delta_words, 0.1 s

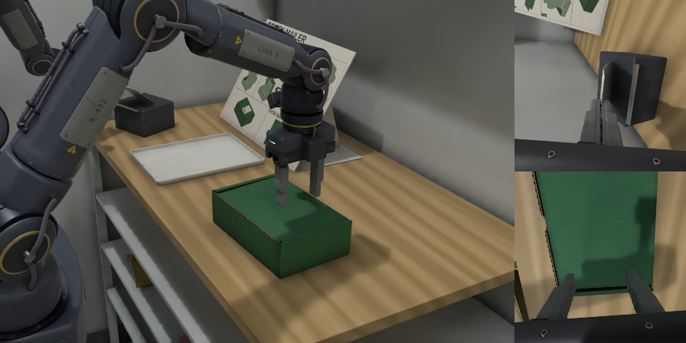R 74 488 978, 0 100 0, 84 0 54, 59. L -357 465 1551, 60 47 65, -32 88 -34, 0. Base. Camera 1411, 0 42 91, 100 0 0

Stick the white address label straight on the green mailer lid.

R right 46 up 5 near 7 tipaway 0 close 33 L right 21 up 18 near 30 cw 2 close 1 B500500500
